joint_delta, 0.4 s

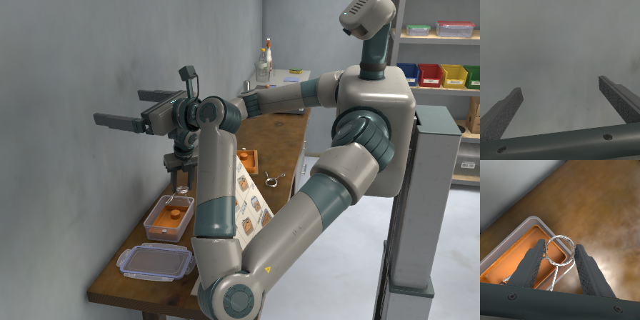R joints 70 25 -82 92 -124 97 114, 670 -156 112, 19 -23 -96, -76 -65 0, 50. L joints 46 48 0 140 -130 79 37, 605 307 593, 95 -31 -8, -30 -95 9, 128. Torso joints 911. Base. Camera 142 1137 907, 21 -87 -44, -97 -22 -2

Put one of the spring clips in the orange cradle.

R488444506442489518577490 L501500499501500500500500 B500500500
